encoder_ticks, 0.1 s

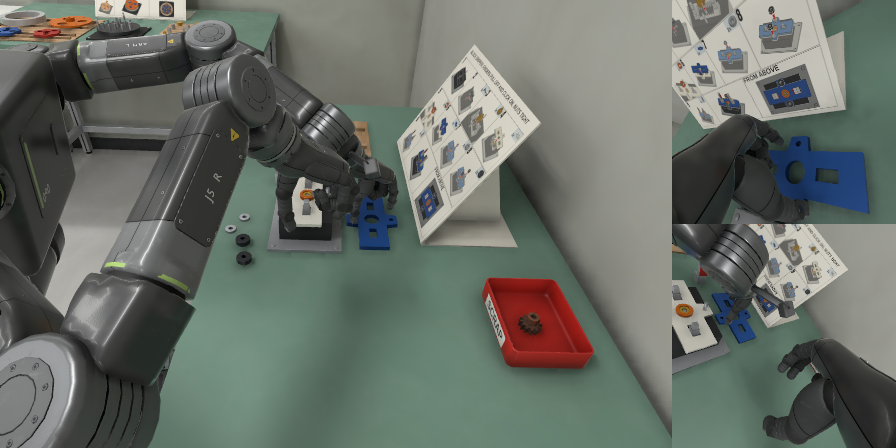R joints 95 56 -61 117 76 -88 42, 482 -210 187, 0 0 -100, 96 28 0, 56, tips 15 12 125, 24 82 125, 6 82 125, -10 40 66, -21 39 59. L joints 104 1 -107 63 66 -74 88, 646 -18 31, 0 0 -100, -94 -33 0, 51, tips 15 -2 125, 15 -94 126, 6 -43 74, -10 -40 66, -21 -39 59. Torso joints 212. Base. Camera 378 -688 557, 22 76 -62, 97 -24 4
3133,2688,1356,3375,2916,1048,2521,56,15,12,125,24,82,125,6,82,125,-10,40,66,-21,39,59,3234,2059,831,2762,2804,1208,3049,51,15,-2,125,15,-94,126,6,-43,74,-10,-40,66,-21,-39,59,212,0,0,2048

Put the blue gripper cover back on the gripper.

3132,2688,1356,3375,2916,1048,2520,56,15,11,125,24,83,125,6,82,125,-10,40,66,-21,39,59,3217,2057,820,2760,2791,1223,3062,52,15,-1,125,15,-94,126,6,-44,74,-10,-40,66,-21,-39,60,213,0,0,2048
